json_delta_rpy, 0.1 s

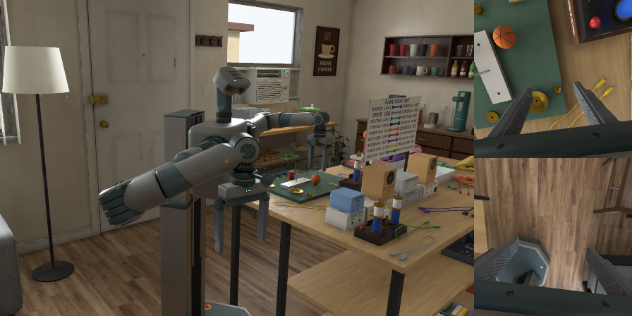R 285 -543 234, 0 0 -100, -63 -78 0, 128. L 393 570 169, 0 0 -100, 81 -59 1, 78. Base. Camera 535 -1494 712, -26 93 -24, 96 28 3

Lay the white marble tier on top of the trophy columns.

{"left": {"position": {"x": -18.3, "y": 21.2, "z": -2.0}, "rotation": {"roll": -0.1, "pitch": -0.5, "yaw": 1.2}}}
